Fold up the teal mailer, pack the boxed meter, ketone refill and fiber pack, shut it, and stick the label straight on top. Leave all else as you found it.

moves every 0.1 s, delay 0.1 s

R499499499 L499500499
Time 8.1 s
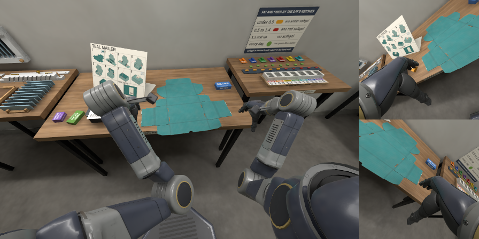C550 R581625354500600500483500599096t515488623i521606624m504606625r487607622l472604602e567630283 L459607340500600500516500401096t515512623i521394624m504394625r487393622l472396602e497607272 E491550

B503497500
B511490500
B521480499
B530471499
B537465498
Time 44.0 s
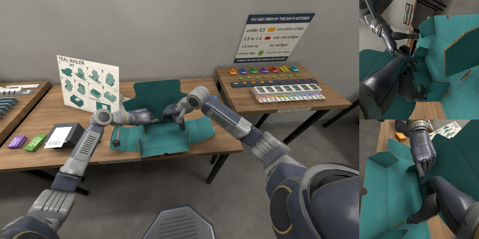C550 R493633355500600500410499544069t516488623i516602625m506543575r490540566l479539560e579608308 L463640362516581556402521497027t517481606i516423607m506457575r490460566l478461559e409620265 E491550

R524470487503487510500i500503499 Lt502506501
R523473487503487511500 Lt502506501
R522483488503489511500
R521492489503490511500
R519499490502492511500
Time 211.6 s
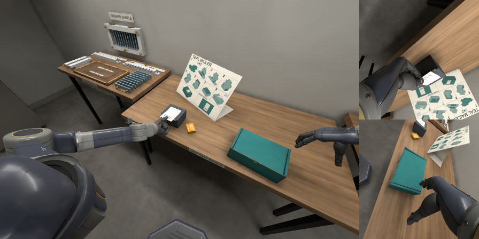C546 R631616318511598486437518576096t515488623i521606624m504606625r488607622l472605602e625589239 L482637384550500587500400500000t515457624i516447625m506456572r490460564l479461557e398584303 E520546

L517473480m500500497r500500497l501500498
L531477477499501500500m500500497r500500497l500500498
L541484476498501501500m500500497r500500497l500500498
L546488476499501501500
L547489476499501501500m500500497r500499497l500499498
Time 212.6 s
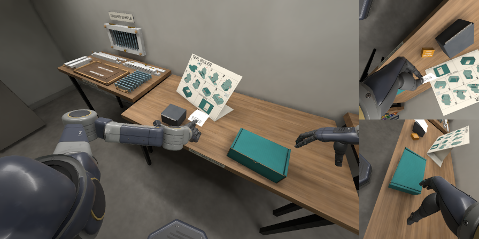C546 R631616318511598487437517576096t515488623i521606624m504606625r488607622l472605602e625589239 L523620360553505585503400504000t515457624i517447625m507456564r490459557l478459551e422585325 E520546

L546493475499502500500
L546497475498502500500t502490497r500498499
L546502475498501501500
L546506475499501501500
L546507475499502501500
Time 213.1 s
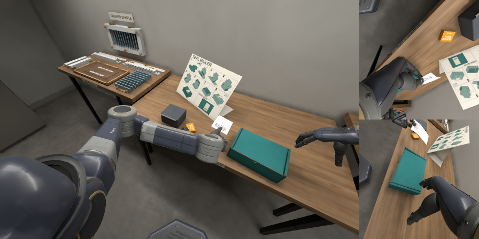C546 R631616318511598487437517576096t515488623i521606624m504606625r488607622l472605602e625589239 L549619347554509584505400507000t515457624i517447625m506455563r490457556l478458551e453588332 E520546

L545507475
L545507475499501500500
L545507475498501501500
L544507475498502501500
L541506477
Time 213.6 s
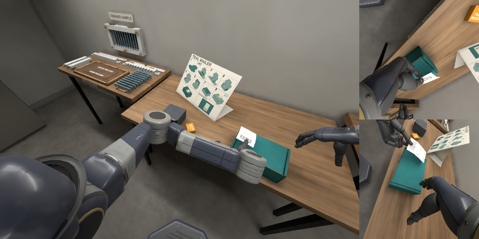C546 R631616318511598487437517576096t515488623i521606624m504606625r488607622l472605602e625589239 L575624334555512582507401510000t515457624i517446625m506455563r490457556l478458551e482589327 E520546

L536506480499502500500
L530505483
L523503486499501500500
L515502491
L506501496
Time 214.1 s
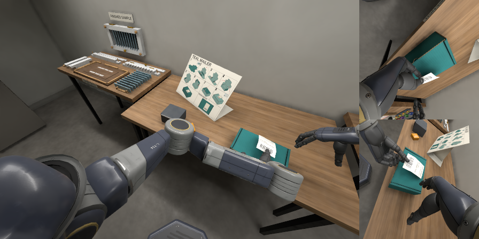C546 R631616318511598487437517576096t515488623i521606624m504606625r488607622l472605602e625589239 L591627325557513581508401511000t515457624i517446625m506455563r490457556l478458551e500589317 E520546

hold
hold
hold
L498499499
R495501502
R489504506
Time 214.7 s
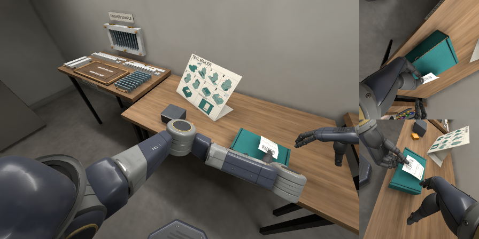C546 R631616318511598487437517576096t515488623i521606624m504606625r488607622l472605602e625589239 L593627324557514581508401511000t515457624i517446625m506455563r490457556l478458551e501589316 E520546

R482508512 L499501500496500499500
R476510517 L500503501489499496500e493501505
R473512518 L500505502487499496500
R473514518 L500506502490499500500
R477515516 L500507501492500504500
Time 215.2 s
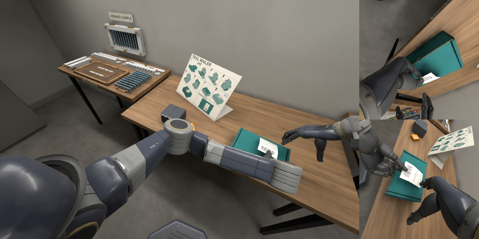C546 R621621325511598486437518576096t515488623i521606624m504606625r488607622l472605602e622592244 L594629325557522579504403524000t515457624i517446625m506455563r490457556l478458551e499589318 E520546

R483516511 L500505500491500506500
R489517506 L500503500491500506500
R495516502e497505500 L500503500492500506500
R498514500 L499501500495500504500
R499511499 L499500500498500502500
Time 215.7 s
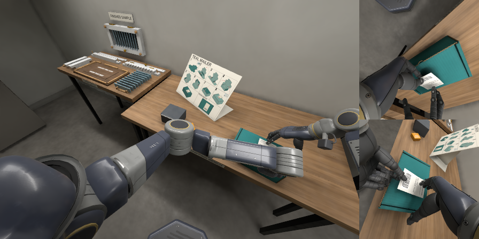C546 R613630331511598486437518576096t515488623i521606624m504606625r488607622l472605602e619597247 L594633325553540575513409539000t515457624i517446625m506455563r490457556l478458551e501589317 E520546

R499510499
R499508499
R499509499m500501500
R499511499
R500511498
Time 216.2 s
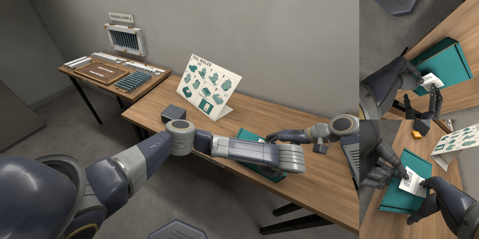C546 R613635332511599488437516576096t515488623i521606624m504605624r488607622l472605602e619599246 L594633326553542574515410541000t515457624i517446625m506455563r490457556l478458551e502589317 E520546

Rm500503502
Rm500504502
L499499499
Rm499505502
hold
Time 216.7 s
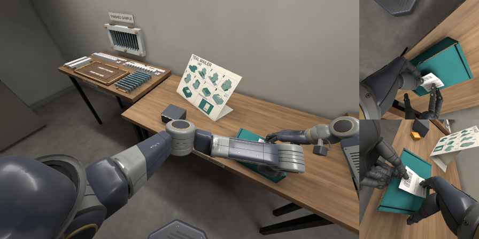C546 R614635332510599491437513576096t515488623i521606624m505604624r488607622l472605602e618600246 L594633326553542574515410541000t515457624i517446625m506455563r490457556l478458551e502589317 E520546

Rm499506502
Rm499507502 Lt501495498i501506498
Lt500499500i500501500
Rm499508501 Lt500502500i500498500
Lt500503500i500497500
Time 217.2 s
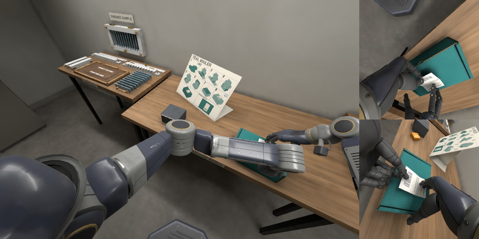C546 R614635332509599491437513576096t515488623i521606624m504604626r488607622l472605602e619600246 L595633326553542574515410541000t515458624i517446626m506455563r490457556l478458551e502589317 E520546

Rm498508500 Lt500504500i499496500
Rm498509499 Lt500509500i499492499m500500502r500501502l500501501
Lt500514500i498485499m500503504r500504503l501503503
Rm498510499 Lt500512500i499485499m500500505r500501505l501502505
Rm498510499 Li499488499m500500504r500501503l500501503
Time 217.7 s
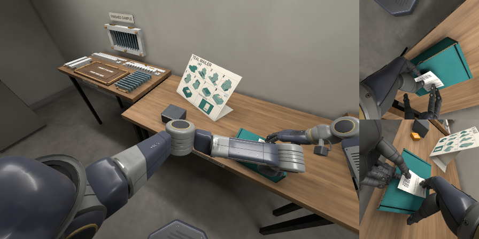C546 R614635332509599491437513576096t515488623i521606624m504604626r488607622l472605602e619600246 L594633326553542574515410541006t515467624i516436625m507456565r490458557l478460552e502589317 E520546

Rm498510499 Li499492499m500500506r500499505l500500502
Lm500500506l500500502
Rm498511499 Lt500501500r500499503
Li498495501r500500502
Ll501500502
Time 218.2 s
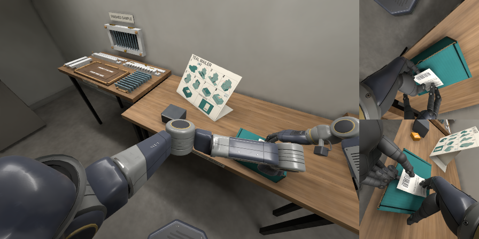C546 R614635332509599491437513576096t515488623i521606624m504605625r488607622l472605602e619600246 L595633327553542574515410540017t515474624i516429624m507456573r490459564l478461557e502588317 E520546

Rm498511499 Lm500500501
Li499496501r500501501
Li499497501l500500501
Rm498511499 L499501498l500500501
Rm498511499 L498501498i499498500
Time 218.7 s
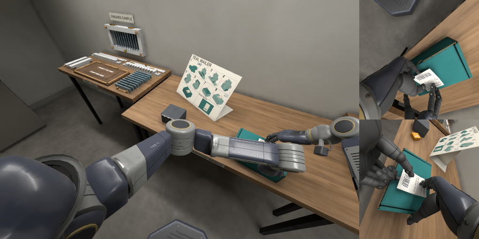C546 R614635332509599491437513576096t515488623i521606624m504606625r488607622l472605602e619600246 L595633326553542574515410541018t515475624i515428625m507456574r490460566l479461559e502588317 E520546

Rm498511499 L497501498i499499500
L497501498
L497500498i500499500
L497500498
Rm499511499 L498500498
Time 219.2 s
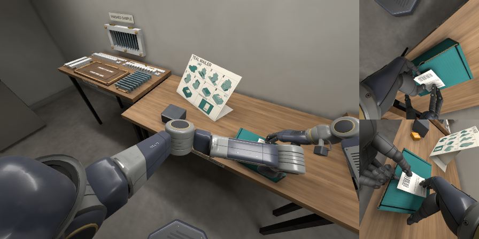C546 R614635332509599491437513576096t515488623i521606624m504606625r488607622l472605602e619600246 L594633325553542574515410541017t515475624i514429625m507456574r490460566l479461559e501589318 E520546

L498500498
L498500498i500499501
L498500498
L497499498
L497499498i500501500
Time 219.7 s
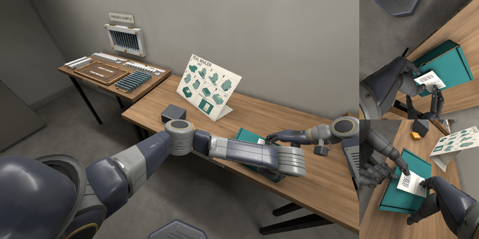C546 R614635332509599491437513576096t515488623i521606624m504606625r488607622l472605602e619600246 L593633323553542574515410541017t515475624i515429626m507456574r490460566l479461559e501589318 E520546

L497499498i500503499
L496499496
L495500494
L495500495i500501500
hold
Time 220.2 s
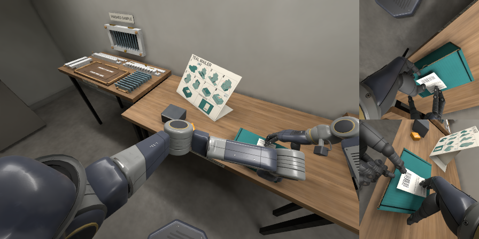C546 R614635332509599491437513576096t515488623i521606624m504606625r488607622l472605602e618600246 L591632321553542574515410541016t515475624i515431625m507456574r490460566l479461559e500590318 E520546

hold
hold
hold
Rm499512499
L500501502
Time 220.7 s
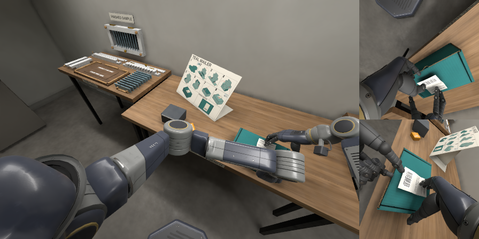C546 R614635332509599491437513576096t515488623i521606624m504607625r488607622l472605602e618600246 L590632320553542574515410541016t515475624i515432625m507456574r490460566l479461559e500590318 E520546

hold
hold
Rm499511499
hold
Rm500510499
